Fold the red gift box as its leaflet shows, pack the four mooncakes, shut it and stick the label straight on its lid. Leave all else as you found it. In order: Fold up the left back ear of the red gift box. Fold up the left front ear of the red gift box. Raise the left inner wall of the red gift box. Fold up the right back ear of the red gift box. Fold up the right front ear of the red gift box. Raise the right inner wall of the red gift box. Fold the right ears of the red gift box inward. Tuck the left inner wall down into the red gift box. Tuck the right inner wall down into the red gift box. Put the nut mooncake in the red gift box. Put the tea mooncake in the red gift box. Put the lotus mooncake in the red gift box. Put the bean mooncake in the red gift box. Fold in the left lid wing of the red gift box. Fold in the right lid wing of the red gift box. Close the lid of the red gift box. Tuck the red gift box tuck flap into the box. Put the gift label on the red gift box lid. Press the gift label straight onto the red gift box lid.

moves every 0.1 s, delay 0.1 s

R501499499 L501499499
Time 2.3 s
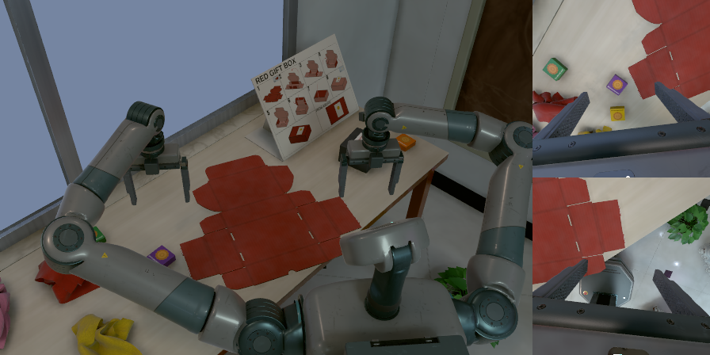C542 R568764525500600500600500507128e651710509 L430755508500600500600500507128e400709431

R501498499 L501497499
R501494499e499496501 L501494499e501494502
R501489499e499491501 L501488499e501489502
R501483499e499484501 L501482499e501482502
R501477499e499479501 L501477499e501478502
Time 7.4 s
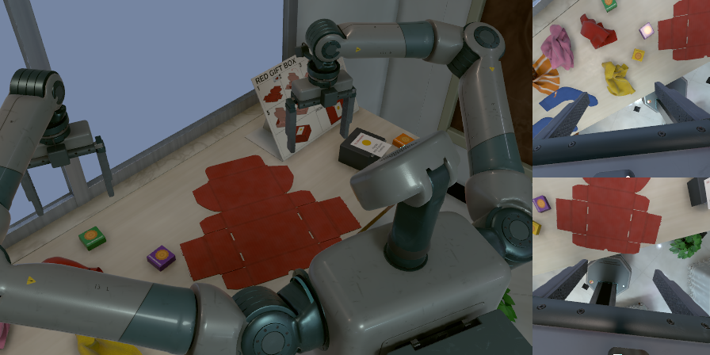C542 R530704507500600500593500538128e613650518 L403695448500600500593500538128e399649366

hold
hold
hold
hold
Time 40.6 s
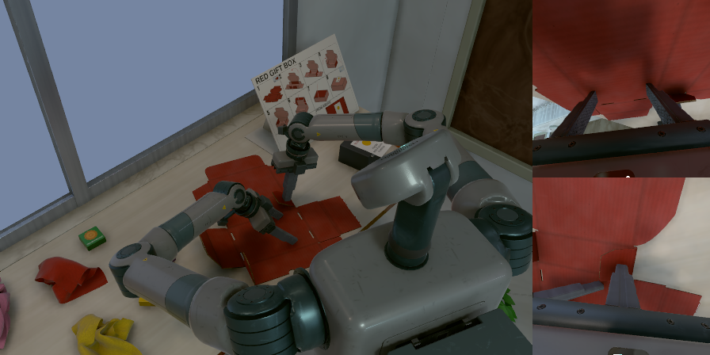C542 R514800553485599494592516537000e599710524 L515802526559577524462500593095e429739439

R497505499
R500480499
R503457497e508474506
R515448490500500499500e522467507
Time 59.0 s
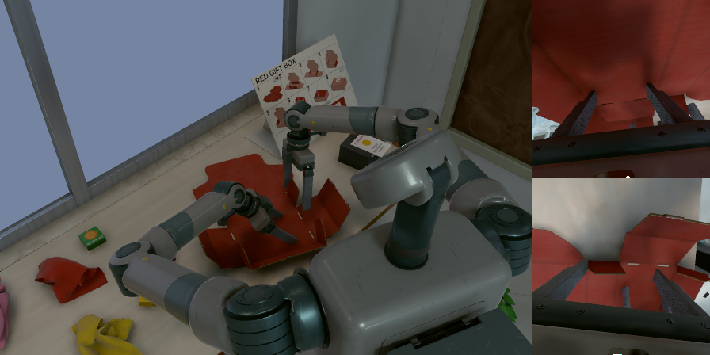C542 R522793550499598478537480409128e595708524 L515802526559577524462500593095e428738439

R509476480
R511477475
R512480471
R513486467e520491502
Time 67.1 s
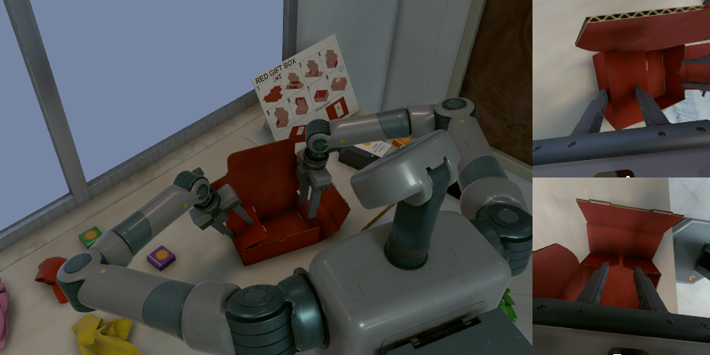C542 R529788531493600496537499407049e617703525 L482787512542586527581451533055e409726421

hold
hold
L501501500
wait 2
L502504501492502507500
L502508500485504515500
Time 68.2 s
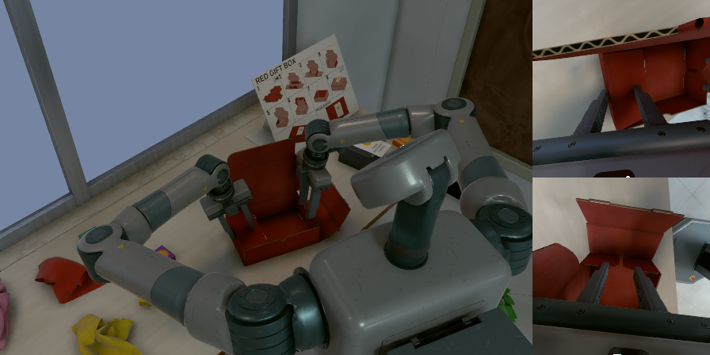C542 R529788531492600496537499407049e616702525 L482791512521597509590477537050e416721436

L494524498493500520500
L493524497496500511493
R501505499500500500500 L492518497
L493513496500500501490
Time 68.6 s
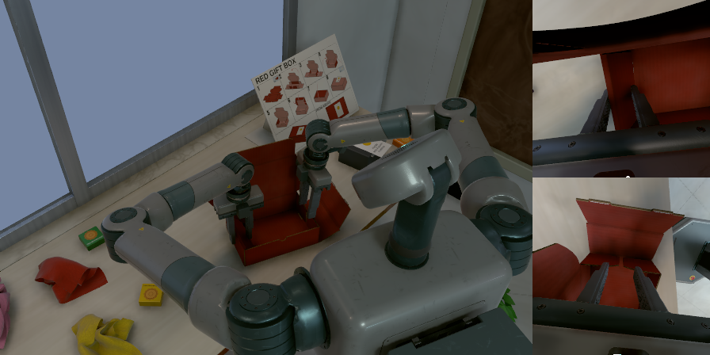C542 R529788531492600496537499407049e616703525 L481798512500600500593500538038e426719447

L493508496
L493504496500500500490
hold
L494504497499500501490
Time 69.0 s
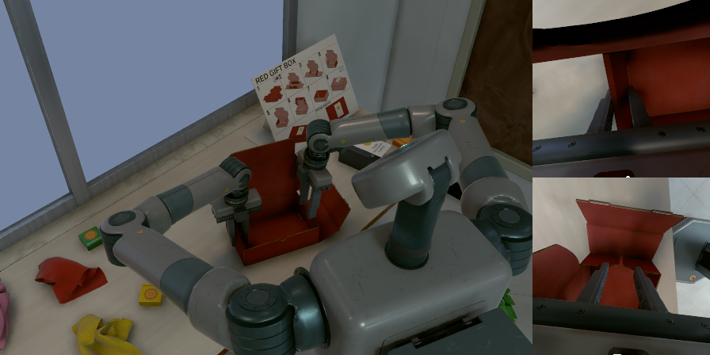C542 R529788531492600496537499407049e617703525 L479800511501600501593498538025e425721446

L495504497499500502490
L495505497499500503490
L495509497498500503490
L495514497
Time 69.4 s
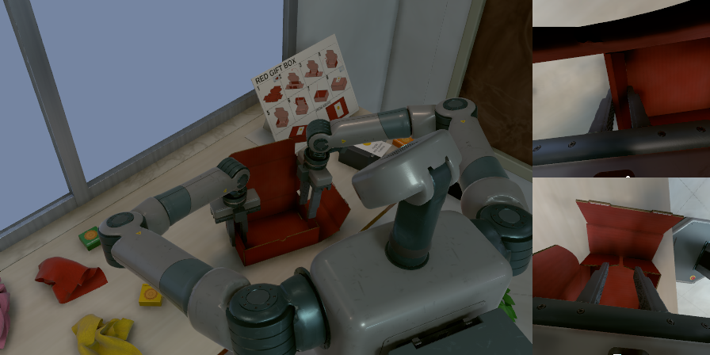C542 R529788531492600496537499407049e617703525 L479800511502600501593497538022e424721445

L495520497
L495524497
L495526497
hold
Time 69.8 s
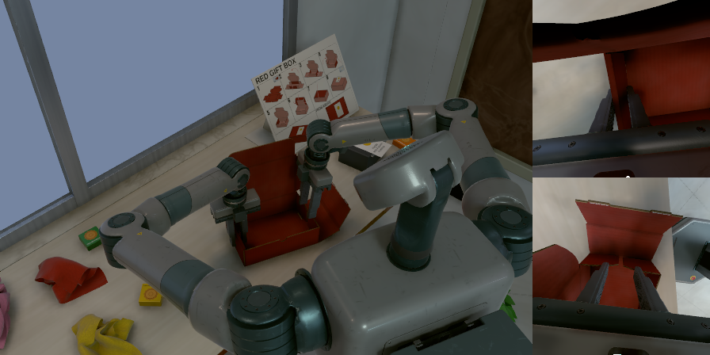C542 R529788531492600496537500407049e616703525 L479800511502600501593498538022e424721445

hold
L495524497
L495518497
L495512496
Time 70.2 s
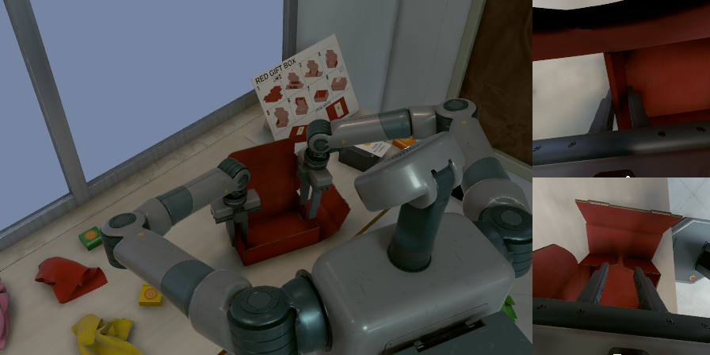C542 R529788531492600496537499407049e616703525 L479801511502600501593498538023e425721445

L495510496
L495509497499500502521
L495504497
L498494499499500502500
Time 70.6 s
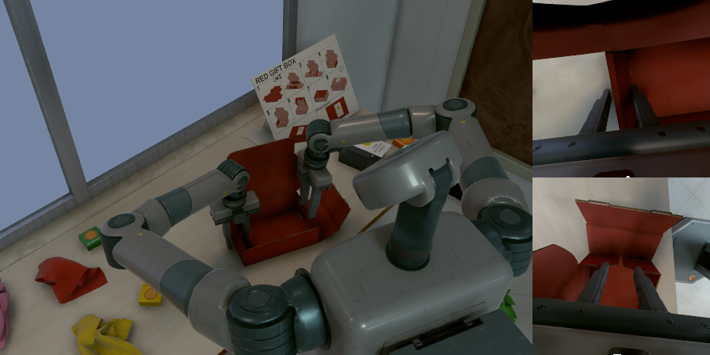C542 R529788531492600496537499407049e617703525 L478803510501600500593499538044e424722445

L500488499
hold
hold
hold
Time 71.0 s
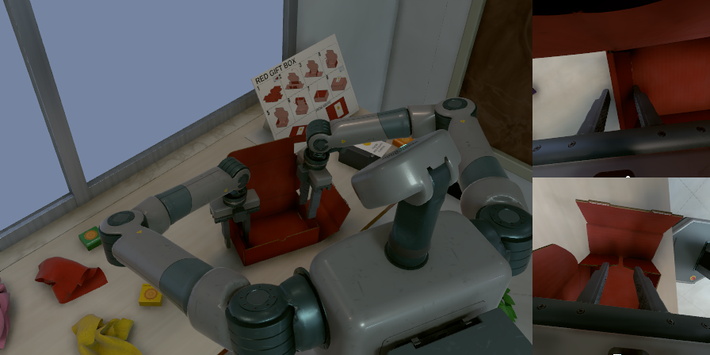C542 R529788531492600496537499407049e617702525 L478800511500600500593500538044e424720446

hold
L501501500
L502502500
L503503501
L503503500500500500475
L500502499
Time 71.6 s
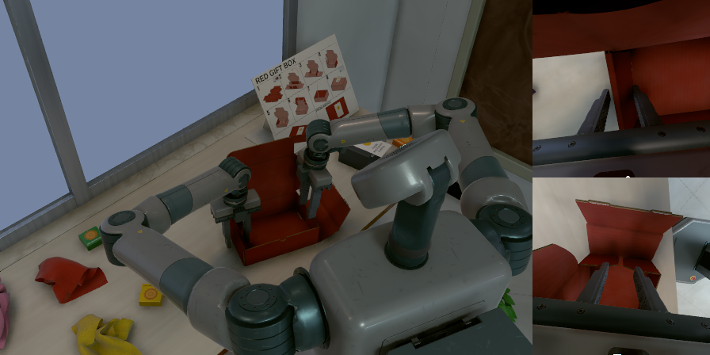C542 R529788531492600496537500407049e617702525 L478801511500600500593500538044e425721446

L497501498
L496501498
L496501498
L497501498500500502495
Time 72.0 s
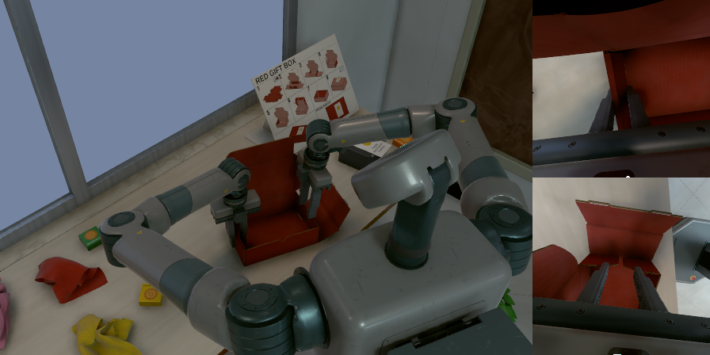C542 R529788531492600496537499407049e617702525 L479801511501600500593499538022e425721445

R501506499
L497501498500500502490
hold
L498503499499500502491
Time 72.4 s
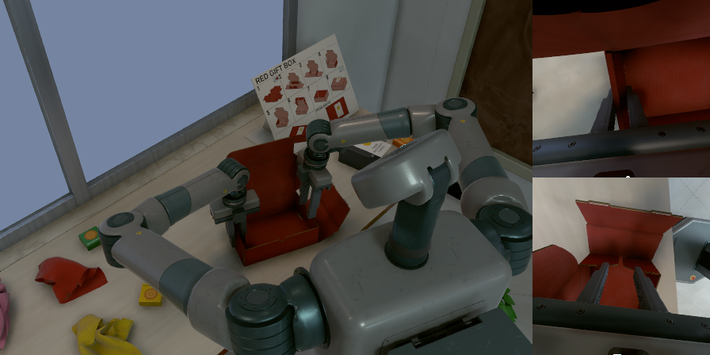C542 R529788531492600496537499407049e617702525 L478801511501600501593498538017e424721445

L499506499499500502492
L499509499499500502493
L500512500
L501514500
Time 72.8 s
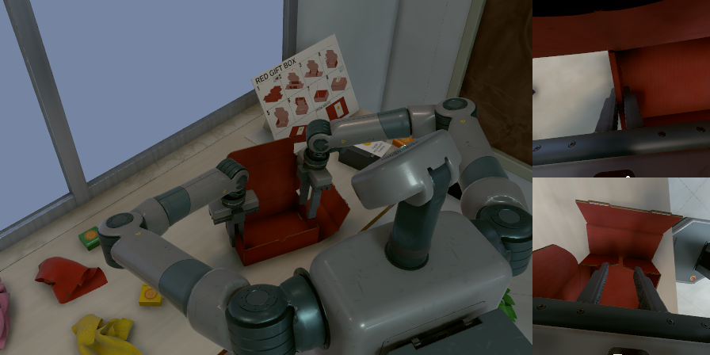C542 R529788531492600496537500407049e617702525 L478801510501600501592499538010e424721445

L501517500
L502517500
L502517499
L502515499
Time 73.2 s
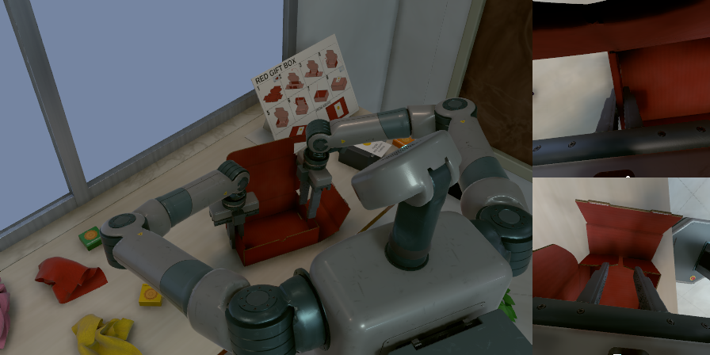C542 R529788531492600496537499407049e617703525 L477803510500600500593500538009e425722445

hold
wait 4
L502508499
L502501499
L502498499
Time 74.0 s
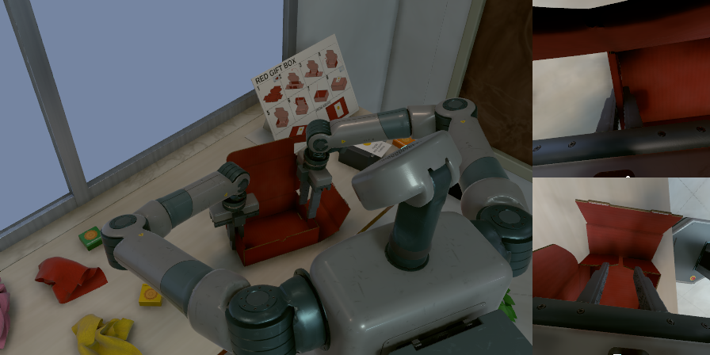C542 R529788531492600496537499407049e617703525 L477804511500600500592500538009e425723445

hold
L502494499500500500535
L502487499
L502485499
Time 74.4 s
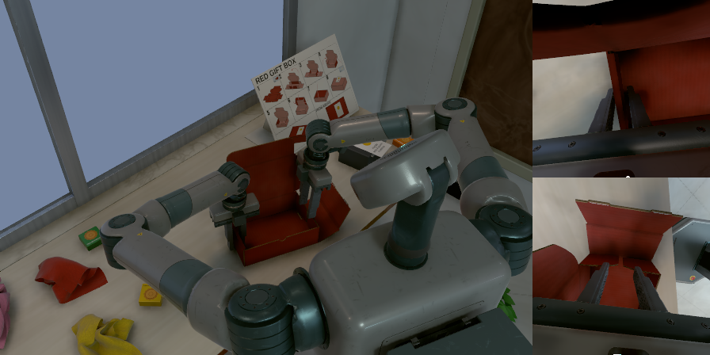C542 R529788531492600496537499407048e617703525 L478804510500600500592500538039e425722445

hold
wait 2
L500499500
hold
hold
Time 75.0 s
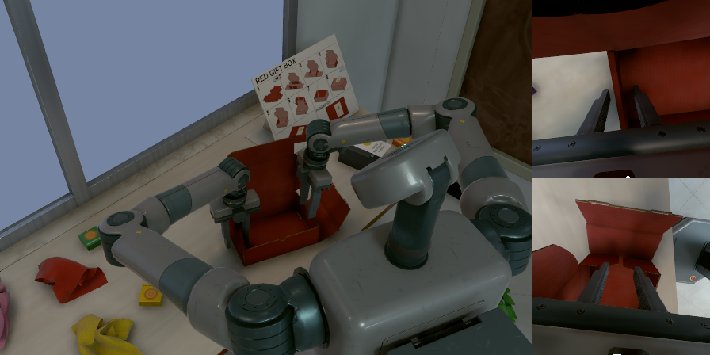C542 R529788531492600496537499407048e617702525 L478800510500600500592500538044e424720445

hold
L501484499
L501468499
L501455500
L500454500
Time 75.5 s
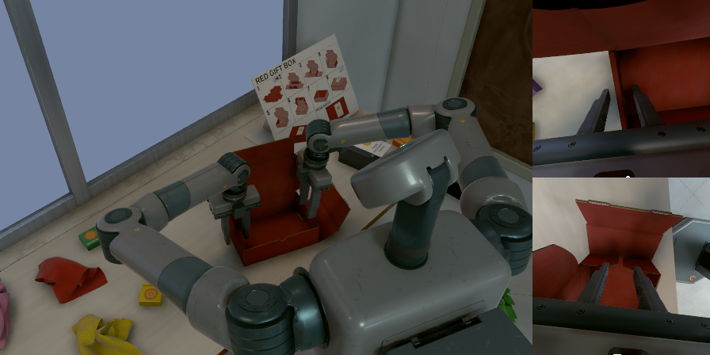C542 R529788531492600496537499407048e617702525 L478794510500600500592500538044e424718446

L500467500
L500482499
hold
hold
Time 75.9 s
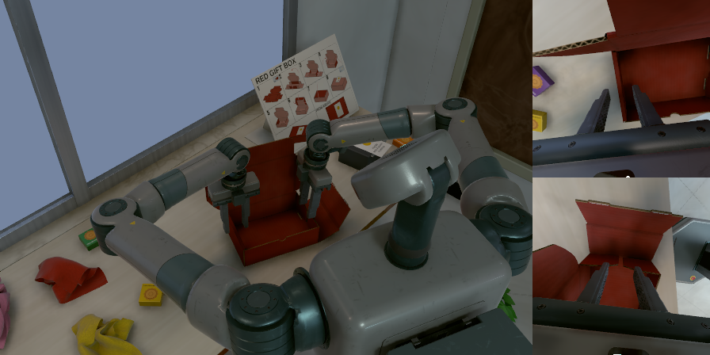C542 R529788531492600496537499407048e617702525 L478784510500600500592500538044e422712446

hold
L500499500500500500460
L500499500500500500460
L500500500500500500460
L500500499500500500485
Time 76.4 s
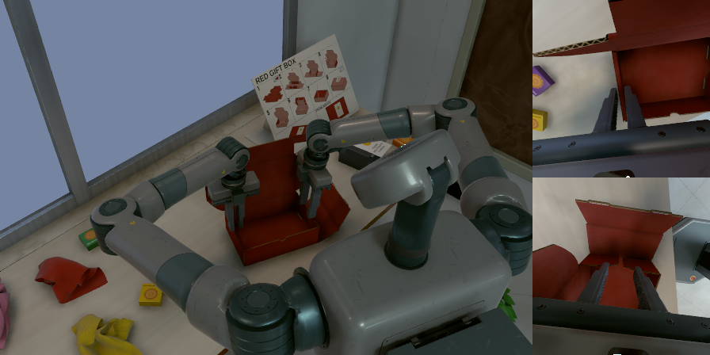C542 R529788531492600496537499407048e617702525 L478784510500600500592500538001e422711446

hold
hold
L500502500
L501506500
L501512500
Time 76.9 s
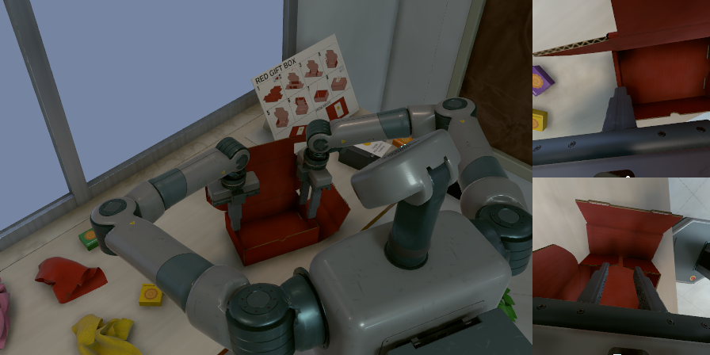C542 R529788531492600496537499407048e617702525 L478784510500600500592500538000e422712446

L501517500
L500517499
hold
L499513499
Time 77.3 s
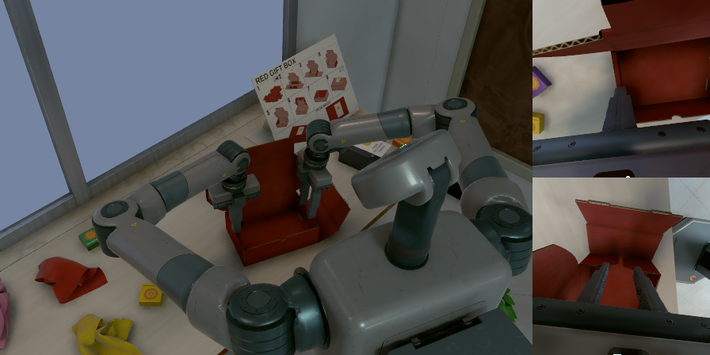C542 R529788531492600496537500407048e617703525 L478787511500600500592500538000e423713446

hold
hold
hold
hold
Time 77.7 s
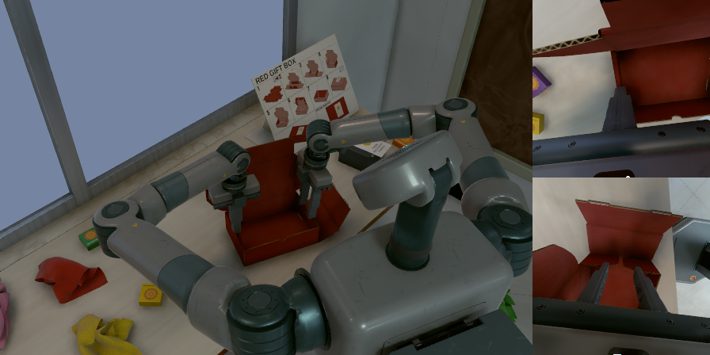C542 R529788531492600496537500407049e617703525 L478787511500600500592500538000e423713446

R504486501500498500487 L499510499
R509469503500494501500 L499508499
R516464509503482504500e525478499
R525473512505470506500
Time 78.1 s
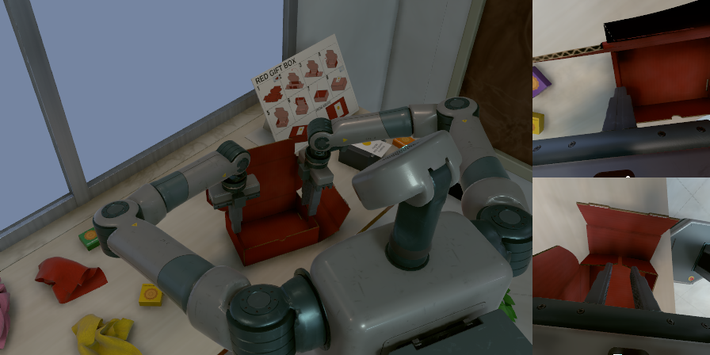C542 R530785531492600496539499408036e618701525 L478787511500600500592500538000e423713446

R533487513506461508500
R537494515506457509500
R538497516506456509500
R539498516507455509500
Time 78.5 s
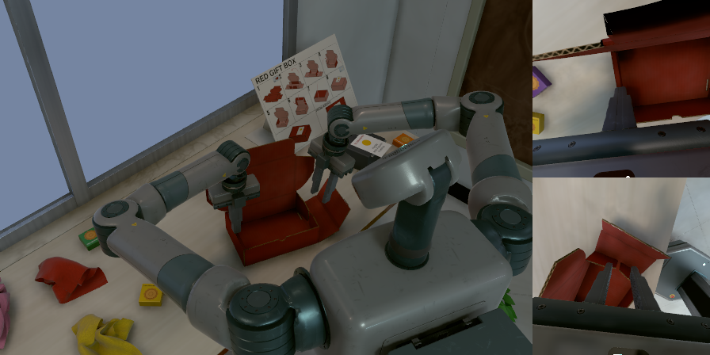C542 R540778536485599498571509430036e632697523 L478787510500600500592500538000e423713446

R539498516507455509500
R539498515507455510500
R539499515507455509500
R538500515507456510500e532503485
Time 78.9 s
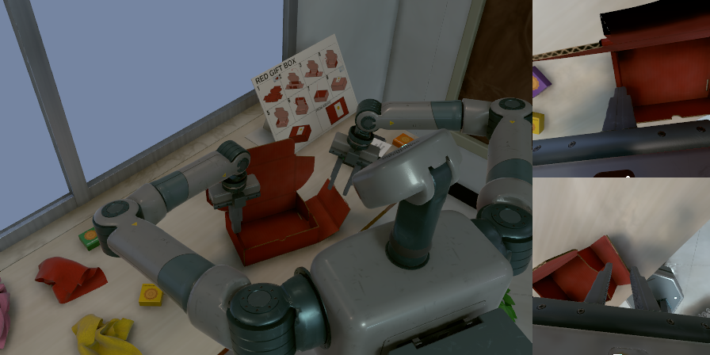C542 R553777542476597495594522475036e649699518 L478787511500600500592500538000e423713446

R534504513507458510500
R528513509507463511500
R511531503506475512500
R493544497504488514500
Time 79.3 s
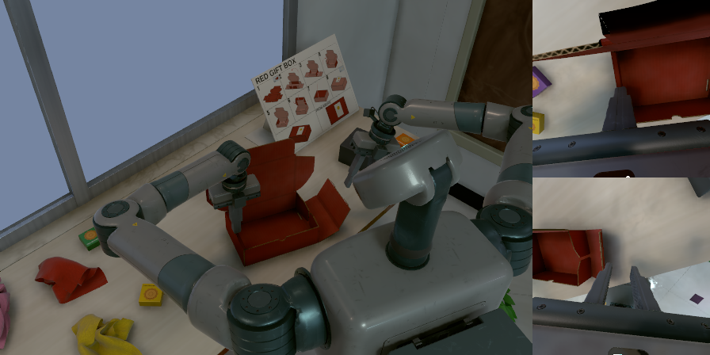C542 R565779546468594488591534524036e659700513 L478787511500600500592500538000e423713446

R475536489502498513500
R464516485502502512504
R460497484502504515500
R462490485502505519516
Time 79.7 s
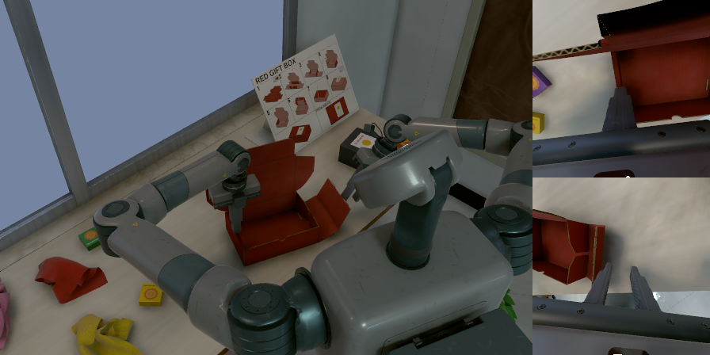C542 R560790544455589488582546533038e661709511 L478787511499600500592501538000e423713446

R463495485501507523500e511518489
R461502483501508524508
R462508484500508522500
R467509486500507518500
